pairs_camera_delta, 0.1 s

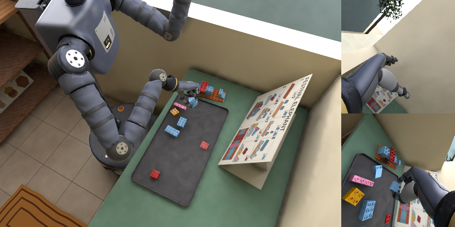R 99 -53 1082, 40 78 49, 75 -58 32, 14, tips 15 27 124, 15 67 125, 7 45 63, -10 43 56, -22 42 51. L 206 -391 729, 16 84 -52, -99 14 -8, 96, tips 15 12 123, 21 -106 124, 4 -106 125, -13 -107 122, -28 -104 102. Camera 1785, -5 -52 -85

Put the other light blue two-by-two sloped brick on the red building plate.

R: position x=+8 y=-33 z=+21 rotation rx=+0.3 ry=-5.0 rz=-8.0 grip=-14 thumb thumb_x=+3 thumb_y=+32 thumb_z=-13 index index_x=+5 index_y=-30 index_z=-13 middle middle_x=+0 middle_y=+0 middle_z=+0 ring ring_x=+0 ring_y=-1 ring_z=+0 little little_x=+0 little_y=+0 little_z=+0
